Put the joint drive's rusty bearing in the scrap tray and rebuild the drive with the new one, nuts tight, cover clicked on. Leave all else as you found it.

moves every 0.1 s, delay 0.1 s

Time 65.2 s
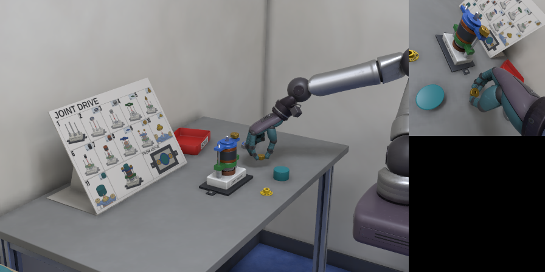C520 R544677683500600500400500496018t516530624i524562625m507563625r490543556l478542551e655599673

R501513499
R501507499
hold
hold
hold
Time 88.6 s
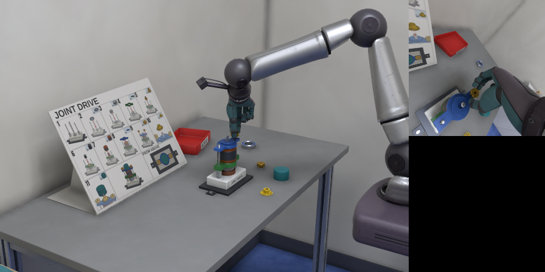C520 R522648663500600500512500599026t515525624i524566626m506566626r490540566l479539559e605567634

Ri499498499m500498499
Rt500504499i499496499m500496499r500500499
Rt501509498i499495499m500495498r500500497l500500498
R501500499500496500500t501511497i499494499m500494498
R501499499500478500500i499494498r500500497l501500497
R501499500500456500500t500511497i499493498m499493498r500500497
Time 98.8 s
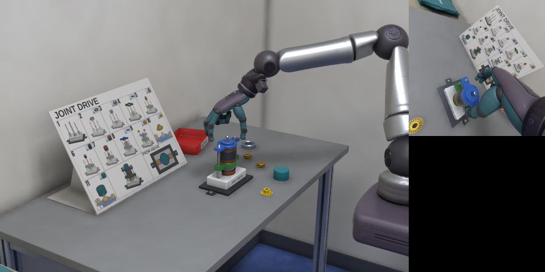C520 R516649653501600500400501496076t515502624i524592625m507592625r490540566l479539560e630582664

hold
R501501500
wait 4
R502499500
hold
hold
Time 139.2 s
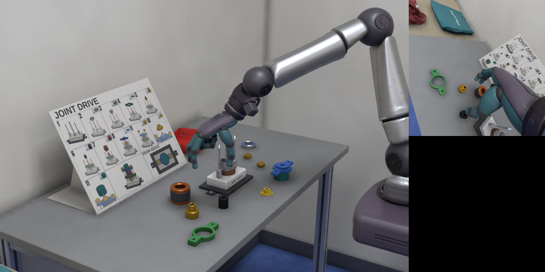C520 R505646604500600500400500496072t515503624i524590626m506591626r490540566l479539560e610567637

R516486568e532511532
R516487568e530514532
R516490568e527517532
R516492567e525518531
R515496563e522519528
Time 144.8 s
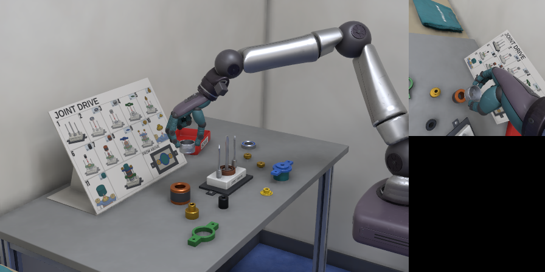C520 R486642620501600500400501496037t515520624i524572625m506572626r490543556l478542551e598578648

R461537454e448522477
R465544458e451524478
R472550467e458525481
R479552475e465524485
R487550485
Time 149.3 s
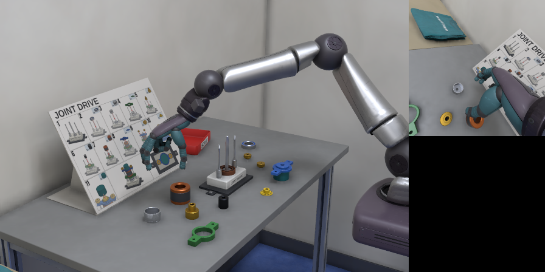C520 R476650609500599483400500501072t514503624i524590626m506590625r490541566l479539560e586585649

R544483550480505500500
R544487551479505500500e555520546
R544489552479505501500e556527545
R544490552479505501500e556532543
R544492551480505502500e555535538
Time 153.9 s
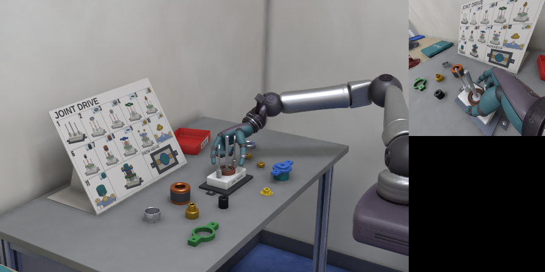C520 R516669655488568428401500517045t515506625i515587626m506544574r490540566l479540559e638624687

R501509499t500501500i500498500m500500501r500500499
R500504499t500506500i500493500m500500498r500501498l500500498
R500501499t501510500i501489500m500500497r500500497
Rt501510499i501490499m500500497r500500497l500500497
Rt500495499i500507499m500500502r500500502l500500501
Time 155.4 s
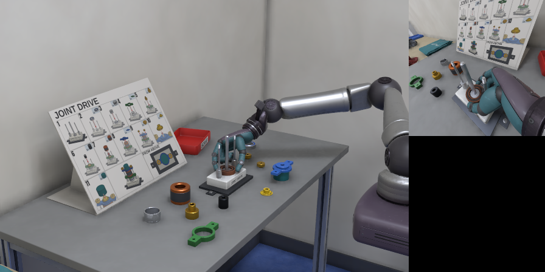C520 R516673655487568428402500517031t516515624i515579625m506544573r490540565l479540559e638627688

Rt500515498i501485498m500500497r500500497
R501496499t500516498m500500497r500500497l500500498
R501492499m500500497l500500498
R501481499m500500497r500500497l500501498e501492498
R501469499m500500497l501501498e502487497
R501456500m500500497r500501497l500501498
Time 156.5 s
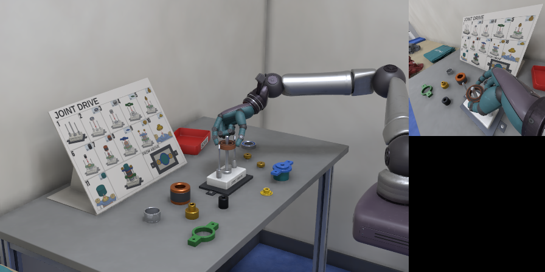C520 R516651655487568428402500518029t515517624i515578625m506544564r490541557l479541552e639615684

R496468510502504499500e497486494
R490476521504508499500e496482492
R484484533506512498500e492479491
R479491543508516498500
R477497549509519497500
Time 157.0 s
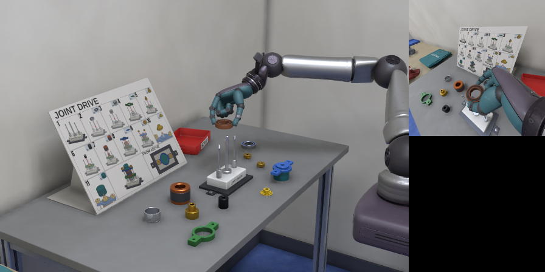C520 R513638661483571432403501525030t515517625i515578625m506545563r490542556l478542551e637607681

R476501552510520497500
R475503553510520496500
R475505553510520496500
R474506553510520495500e468483488
R475507552510521494500e465486488
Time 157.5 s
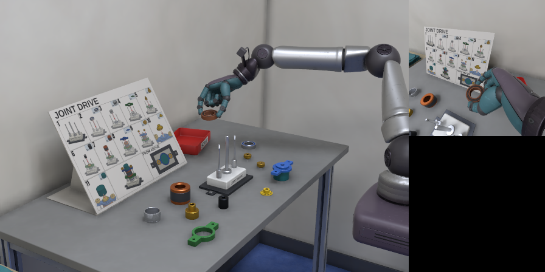C520 R503639683471580447413501550030t515517625i515578625m506545563r490542556l478542551e629598676

R474508553509521494500e460490488
R474510552509521493500e457494487
R474513552508520493500
R475517550508520493500
R476524548507519493500
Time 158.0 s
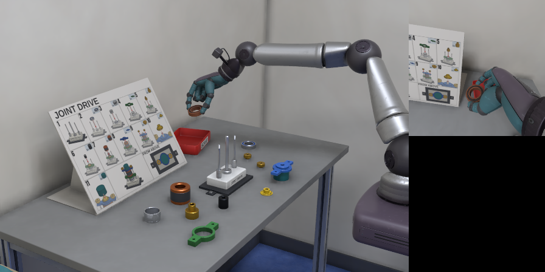C520 R492643706466588467431501572030t515517625i515578625m506545563r490542556l478542551e613594672

R477530544506517493500
R481535538505515494500
R485538529504512495500
R491537520503508496500
R495534512502505498500
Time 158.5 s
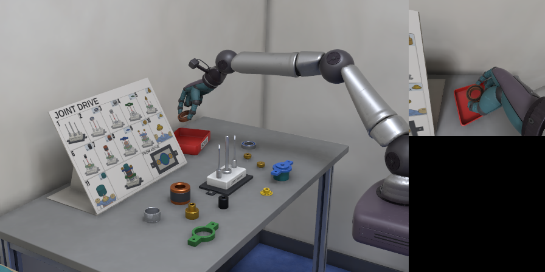C520 R483655724469593481449501586030t515517625i515578625m506545563r490542556l478542551e594602670

R497528506502503499500
R499520502
R500512500
hold
hold
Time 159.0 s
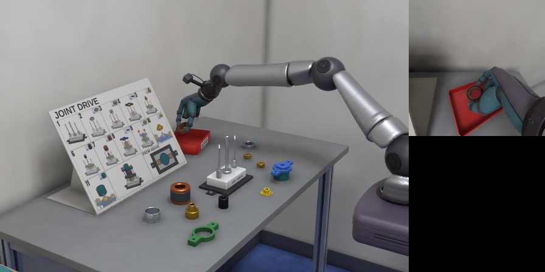C520 R482666727470594484453500588030t515517625i515578625m506545563r490542556l478542551e590606670

hold
hold
R501502495
R501506492500501500500
R501515491e500502501
R501523494e499507503
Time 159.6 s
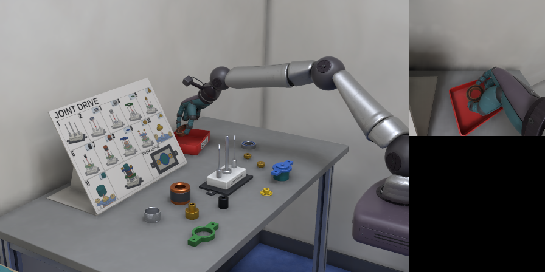C520 R482668726470594484454500589030t515517625i515578625m506545563r490542556l478542551e590606670

R501527496
R502525499
R503519500
R505514501
R506510502
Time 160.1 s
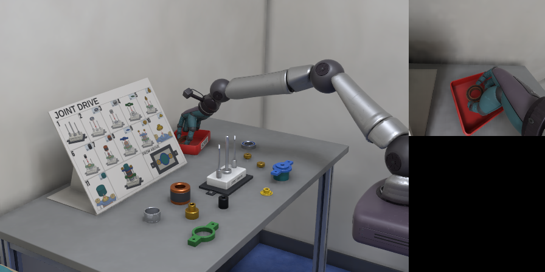C520 R482678725470594484454500589030t515517625i515578625m506545563r490542556l478542551e590608671

R506507502
hold
R502502500
hold
hold
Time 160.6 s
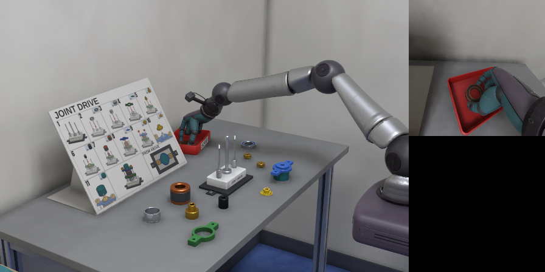C520 R483681726470594484454500589031t516516625i515579625m506545563r490542556l478542551e591609672

Rt500508499i500492499
R501499499t499500500i500499500
Rt500498500i500502500
R501498499t500496500i500504500
R501493499t500490500i500509500m500499503r500499502l500499501
R501487499i500509500m500499507l501497503
R501475500t500494500i500504500m500499508r500499506l500499504
R501466500t500499500m500499507r500499504l500499503
R501461500m500500505l500501504
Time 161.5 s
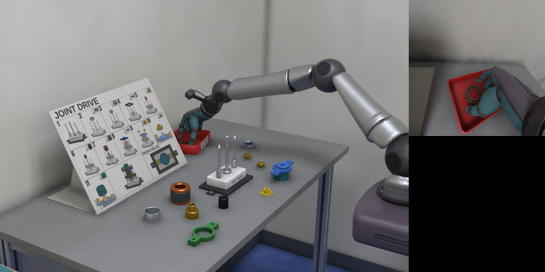C520 R483677726470594484454500589045t515506625i515588625m506544569r490541559l478540554e591608671

R504463499500499501500i500499500r500500502l501499504
R514470500498495503500l501499504
R527477502496490505500m500500501r500500502e539496517
R542486504494484508500r500500502e558506528
R552493505493480510500r500500502e569518534
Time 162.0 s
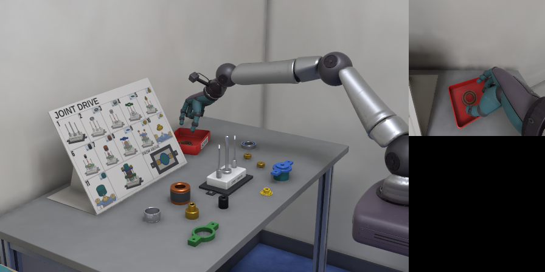C520 R487664726468593482450500587044t515507625i515587625m506543574r490540564l479539559e597603671

R558499505491478511500r500500502e573531535
R560502505490477511500
R561504505489476511500
R560505505488476511500
R557507504488477510500
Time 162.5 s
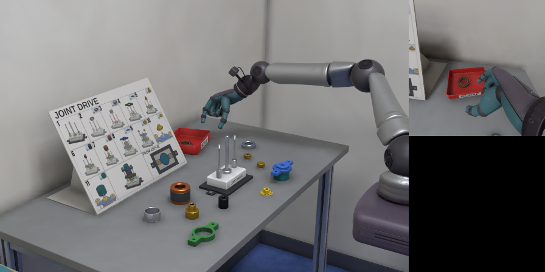C520 R509663727465585461427501569044t515507625i515587625m506543574r490540566l479539560e625613684

R553510504488479509500
R547513503489481507500
R541516502490483505500
R534518502492486503500
R527520501494489503500
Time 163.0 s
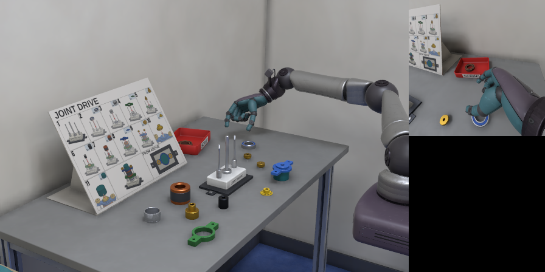C520 R530667728469573439411500545044t515507625i515587625m506543574r490540566l479539560e636631688

R519520500496492502500
R512519499497495501500
R507515499498497500500e497514501
R503511499
hold
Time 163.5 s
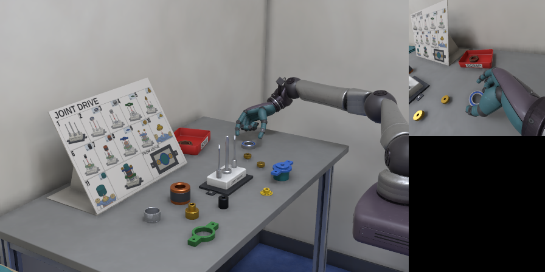C520 R538675728475568432406500535044t515507625i515587625m506543574r490540566l479539560e636638689

hold
hold
hold
R501504499t500498500i500502500
R501508500
R501512500
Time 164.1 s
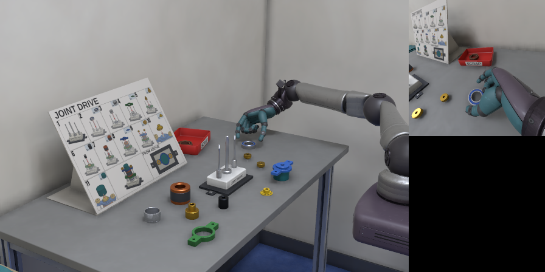C520 R538677728475568431406500534045t515506625i515588625m506543574r490540566l479539560e636640690

R500512500
R500510499
R500508499
hold
hold
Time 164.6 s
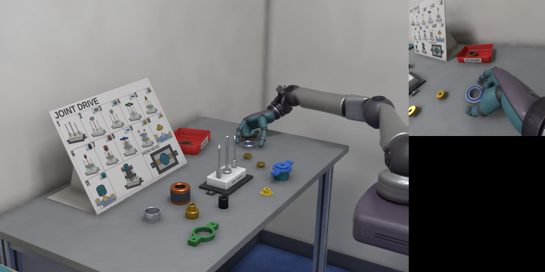C520 R538681729475568431406500534046t515505625i515589625m506543574r490540566l479539560e635642690

hold
hold
R501500498t500510500i500488500
hold
R501501498t500509500i500488500
Ri500499500
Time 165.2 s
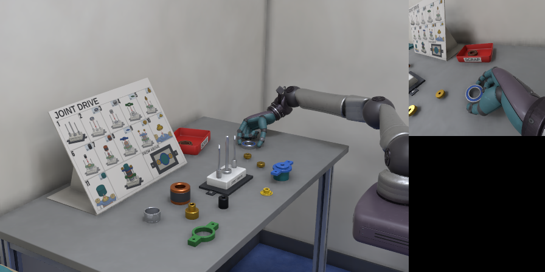C520 R538682728475568431406500534033t515513625i515579625m506543574r490540566l479539560e635643690

Rt500501500i501496500m500500499r500500499
Rt500506499i501491499m500500497r500500497l501501498
R500499499t500511498i501486498
R500498499m500500497r500500497l501500497
R500494499t500516498i501484497m500500497r500500497l501500497
R500488499m500500497
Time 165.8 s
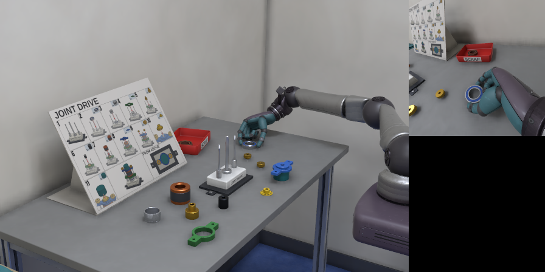C520 R539682728475568431406500534031t515514624i515576625m506543571r490540563l479539557e635643690

R500475498t501516498m500500497r500500497l500500498
R500463495m500500497r500501497l500500498
R498450490500499500500e503477498
R496443482m500500497r500501497l500501498
R492441471500498500500
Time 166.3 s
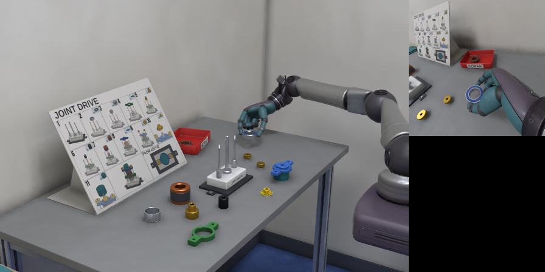C520 R538670727475568431406500534031t515514624i514576625m506543566r490541559l479540554e636637689

R489444462500497500500
R487451453500496500500m500501498r500501499l500501499
R485458447500496500500
R484466441500496500500e512477493
R483472438500496501500r499501499l500501499e511480493
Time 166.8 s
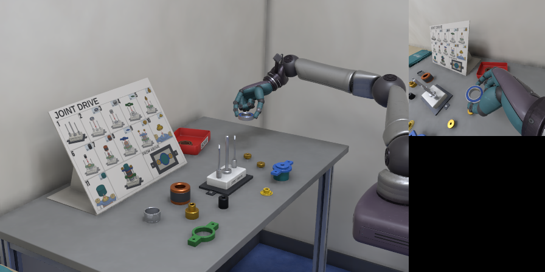C520 R533649710479568430405501530031t515514624i514576625m506544563r490542557l478541552e641624687

R482478436500496501500e507483494
R481482435500496500500e503483494
R481485434500496500500
R482487434500495500500
R482490435500495500500
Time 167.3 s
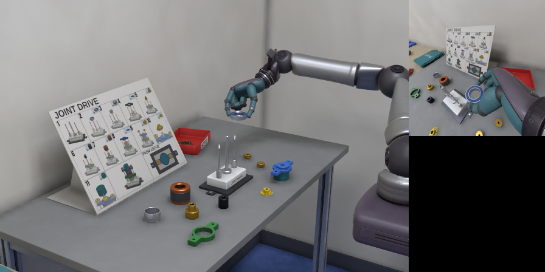C520 R525641684483569429403500524031t515514624i514576625m506544563r490542556l478542551e643616684

R483492438500496500500
R485495444500496500500
R487499451e491492498
R490503460500497501500
R492507470
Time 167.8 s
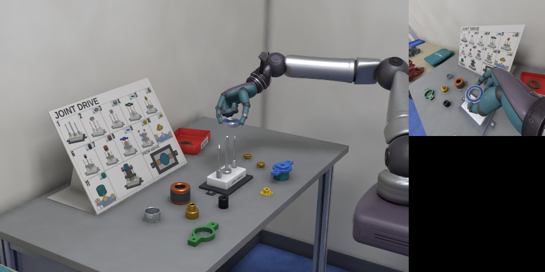C520 R518639661487569428402501519031t515514624i514576625m506544563r490542556l478542551e640610682

R495509481
R498509490
hold
R500502498
hold
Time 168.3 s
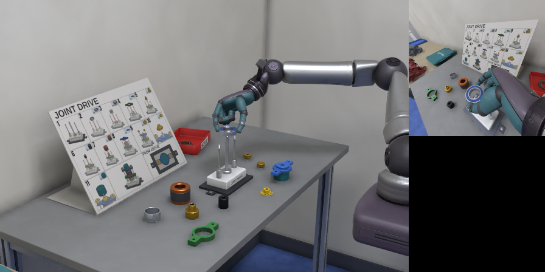C520 R516643655487568428402500517031t515514624i514576625m506544563r490542556l478542551e639610682

hold
R500504499
R499511499
R499524498
R499536498
R500545499
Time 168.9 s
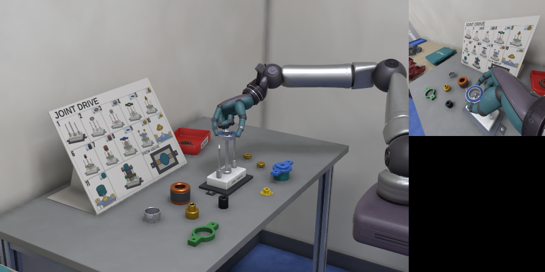C520 R516647654487568428402500517031t515514624i514576625m506544563r490542556l478542551e638611683

R500549499
R501546500500500500500
R501539499e498523507
R501529499
R501522499
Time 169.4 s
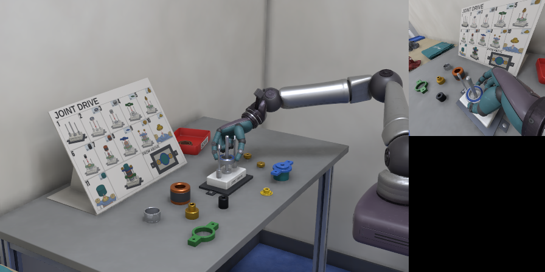C520 R516666654487568428401500517031t515514624i514576625m506544563r490542556l478542551e637620686

R501516499t502515498m500501500r500501500
R501513499
R500510499
R500508499
R500505499
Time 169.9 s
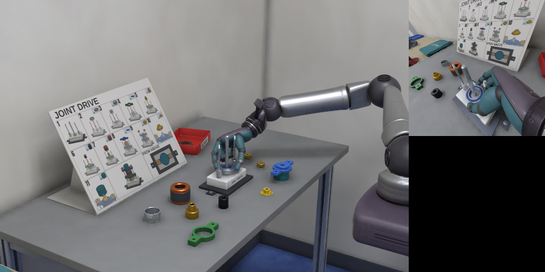C520 R516672654487568428401500517032t515514624i514576625m506545563r490543556l478542551e637625687

hold
hold
R501500499
hold
hold
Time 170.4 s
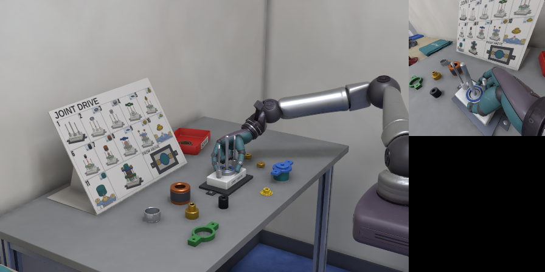C520 R516674654487568428402500517032t515514624i514576625m506545563r490543556l478542551e637625687

hold
Rt501512499i502489499
R500498499t500504500i500496500
Rt500499500i500501500
R500497499t500497500i500503500
R501493499t500495500i500505500
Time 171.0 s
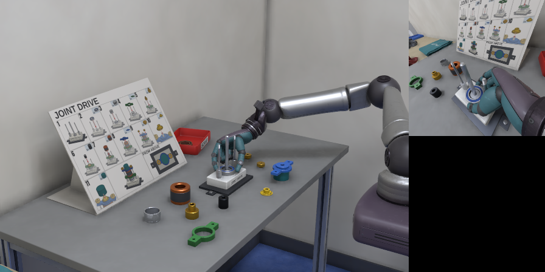C520 R516673655487568428401500517033t515513625i514577625m506545563r490543556l478542551e637625687

R501487499t500484500i500518500m500499505r500498504l501498503
R501474499t500479499i500518500m500498507r500499503l500499503
R500461499t501487499m500498507r500498507l500499504
R500448500t501498500m500500506r500500504l500499502e502475493
R500442499t500503500m500500504r500500504l501498504e502472491
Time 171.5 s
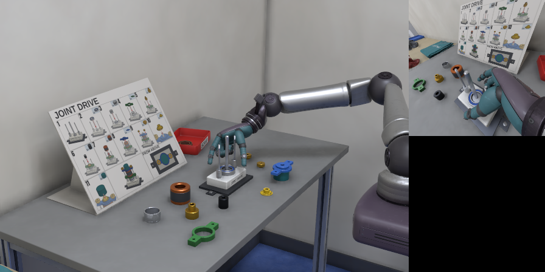C520 R516666654487568428402500517062t515493624i514596626m506543569r490541560l478541554e637621686

R501444500m500500503r500500502e501475491
R500450498r500500502l501499503e499477491
R497459494501499499500m500500501r500500502e495479492
R491467488504499499500l500500502
R481477476509497499500r500499501
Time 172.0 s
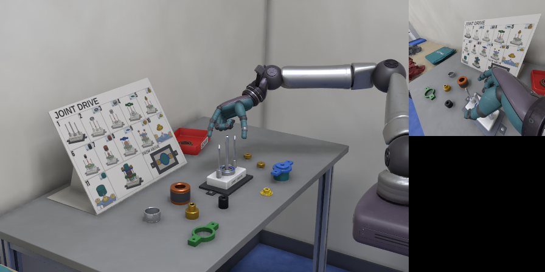C520 R515645654487569428402500517059t515496624i514597625m506543574r490541565l479539558e638611683

R472486465513496498500
R464494455517495498500
R459499450519495498500
R457503447520495499500e446465468
R457505447521495499500e444469464
